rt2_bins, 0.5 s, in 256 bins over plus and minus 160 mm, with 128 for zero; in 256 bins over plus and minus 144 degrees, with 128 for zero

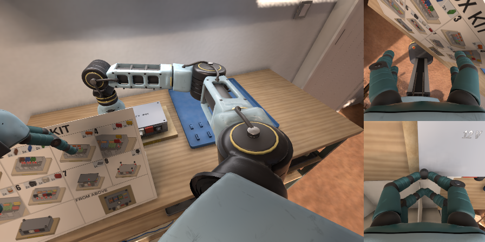R 489 -290 96, -7 5 -100, -63 -78 0, 10, tips 19 -14 129, 19 13 130, -19 5 127, -19 -4 127. L 409 -52 266, 0 0 -100, 0 -100 0, 112, tips 19 66 131, 19 -66 131, -19 -66 131, -19 66 131. Base. Head -59 45. Camera 95 -70 543, 36 -61 -71, -86 -51 0

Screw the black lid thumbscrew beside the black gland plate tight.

0 139 132 128 128 128 87 255 128 128 128 128 128 128 128 128 128 128 128 128 128 128 128 128 128 128 0 128 128 128 128 128 128 128 128 128 128 128 128 128 128 128 128 128
